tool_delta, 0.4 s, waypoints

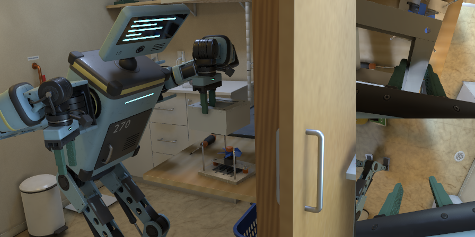R -330 370 971, 0 100 0, -18 0 -98, 50. L 84 318 1301, -1 100 1, -64 0 -77, 34. Base. Camera 542, -2 26 97, 100 7 0

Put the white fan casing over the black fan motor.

R500500500500500500500 L528496503500501506467 B500500500
